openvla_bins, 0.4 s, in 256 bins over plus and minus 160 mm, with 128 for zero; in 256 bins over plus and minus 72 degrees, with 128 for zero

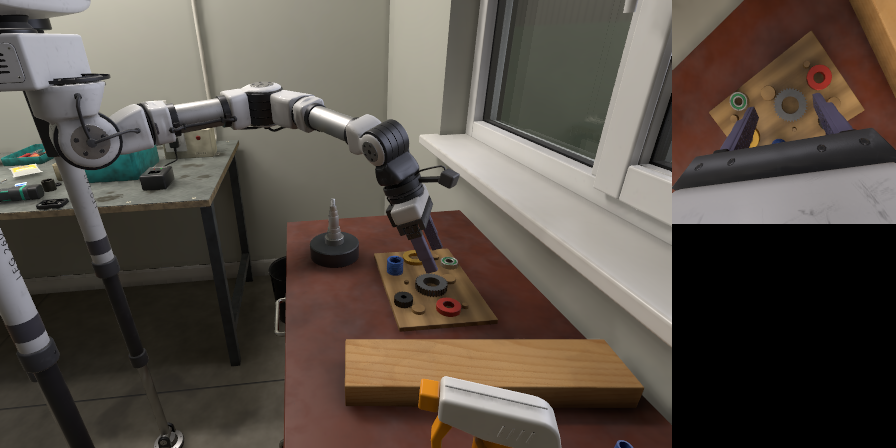R 179 56 727, 43 87 25, -32 41 -85, 77. Base. Camera 450, -3 -90 -43

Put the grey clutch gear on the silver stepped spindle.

128 138 130 128 128 128 178 128 128 128
